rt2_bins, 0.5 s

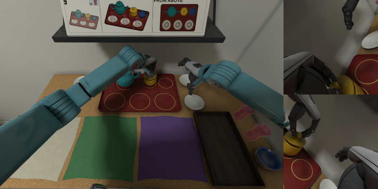R 573 -203 113, 25 5 -97, 95 17 26, 96, tips 15 -31 112, 21 124 112, 4 125 113. L 647 -45 93, 19 -11 -98, -84 49 -22, 14, tips 15 -33 124, 21 -62 125, 4 -63 125. Base. Head 0 52. Camera 152 0 532, 61 0 -79, 0 -100 0

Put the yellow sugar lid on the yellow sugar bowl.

0 128 128 128 128 128 128 0 128 128 128 128 128 128 128 128 128 129 127 122 131 131 128 255 128 128 128 128 128 128 128 128 128 128 128 128 128 128
